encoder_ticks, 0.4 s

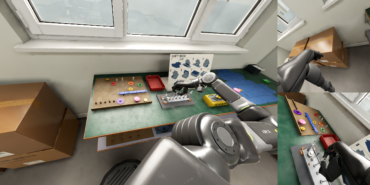R joints 115 133 -106 98 110 -59 -47, 212 -620 83, 8 7 -99, 99 10 8, 1, tips 18 35 106, 19 56 108, 6 45 62, -10 43 56, -22 42 51. L joints 110 66 -83 128 72 -84 63, 450 241 248, 0 0 -100, -100 0 0, 96, tips 15 12 123, 21 -106 124, 4 -106 125, -13 -107 122, -28 -104 102. Torso joints 196. Base. Head -46 41. Camera 120 -61 559, 42 -54 -73, -71 -70 10
3356,3561,841,3164,3302,1378,1511,1,18,35,106,19,56,108,6,45,62,-10,43,56,-22,42,51,3303,2800,1100,3507,2868,1097,2760,96,15,12,123,21,-106,124,4,-106,125,-13,-107,122,-28,-104,102,196,0,0,2048,1528,2518

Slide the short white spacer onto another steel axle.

3379,3558,785,3145,3299,1409,1482,0,19,41,103,20,51,105,6,45,62,-10,43,55,-21,41,51,3303,2799,1100,3507,2868,1097,2760,96,15,12,123,21,-106,124,4,-106,125,-13,-107,122,-28,-104,102,196,0,0,2048,1528,2518
